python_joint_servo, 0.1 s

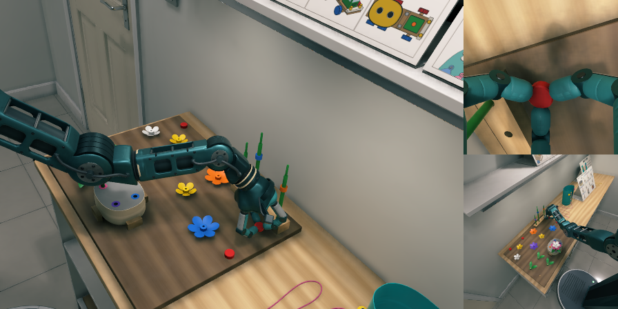R joints 27 47 51 -19 -51 -151, 647 -316 849, 17 -10 -98, -64 74 -19, 19, tips 0 -17 135, 15 9 136, -16 9 136. Torso joints 629. Base. Camera 119 -850 1634, 49 62 -61, 82 -58 7
arm.servo_j([0.463, 0.827, 0.892, -0.331, -0.887, -2.633])
arm.gripper.move(0.019)
arm.move_thumb(0.000, -0.017, 0.135)
arm.move_index(0.015, 0.009, 0.136)
arm.move_middle(-0.016, 0.009, 0.136)
torso.move(0.629)
base.move(0.000, 0.000, 0.000)

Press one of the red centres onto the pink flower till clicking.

arm.servo_j([0.463, 0.828, 0.898, -0.329, -0.892, -2.635])
arm.gripper.move(0.004)
arm.move_thumb(0.000, -0.004, 0.126)
arm.move_index(-0.003, -0.002, 0.120)
arm.move_middle(0.003, -0.002, 0.120)
torso.move(0.631)
